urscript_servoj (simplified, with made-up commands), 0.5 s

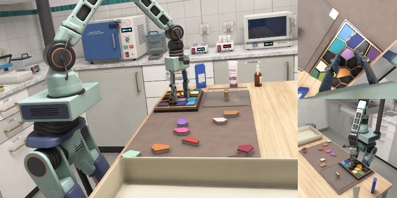R joints -41 36 -8 105 7 39 66, 428 281 58, 1 0 -100, -59 -80 -1, 58. Torso joints 417. Base. Camera 683 -1064 447, -28 92 -27, 96 25 -12
servoj([-0.7213, 0.6239, -0.1327, 1.8359, 0.1146, 0.6821, 1.1601])
rq_move(148)
set_torso([0.417])
set_base([0.000, 0.000, 0.0000])

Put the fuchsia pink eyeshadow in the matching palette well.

servoj([-0.7078, 0.5858, -0.1335, 1.8403, 0.1052, 0.7157, 1.1349])
rq_move(147)
